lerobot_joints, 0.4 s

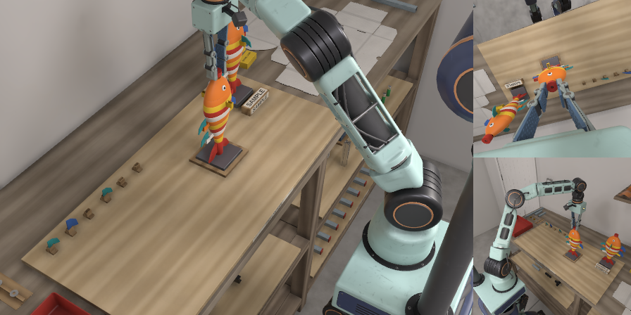R joints -19 34 -55 71 27 88 152, 553 -121 306, 1 0 -100, 5 100 0, 23. Torso joints 353. Base. Camera -76 821 1121, 37 -61 -70, -85 -52 0
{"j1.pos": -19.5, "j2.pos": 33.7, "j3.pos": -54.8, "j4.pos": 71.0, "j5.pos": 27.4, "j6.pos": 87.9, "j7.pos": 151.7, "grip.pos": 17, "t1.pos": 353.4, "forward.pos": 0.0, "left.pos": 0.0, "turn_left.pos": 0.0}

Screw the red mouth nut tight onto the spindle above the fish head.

{"j1.pos": -19.8, "j2.pos": 34.2, "j3.pos": -55.7, "j4.pos": 70.9, "j5.pos": 28.0, "j6.pos": 88.2, "j7.pos": 156.5, "grip.pos": 27, "t1.pos": 353.4, "forward.pos": -0.1, "left.pos": 0.1, "turn_left.pos": 0.0}
